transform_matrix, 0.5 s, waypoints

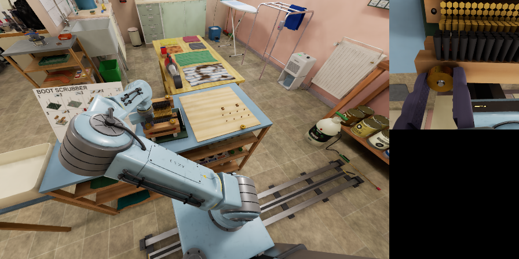R 506 226 145, 0 0 -100, 17 -98 0, 29. Base. Head -19 52. Camera 11 160 666, 59 -20 -78, -32 -95 0
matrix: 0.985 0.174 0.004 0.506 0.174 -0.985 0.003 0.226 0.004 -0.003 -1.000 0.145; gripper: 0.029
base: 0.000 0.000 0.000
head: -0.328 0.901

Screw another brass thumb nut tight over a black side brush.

matrix: 0.990 0.141 0.004 0.506 0.141 -0.990 0.002 0.226 0.004 -0.002 -1.000 0.145; gripper: 0.044
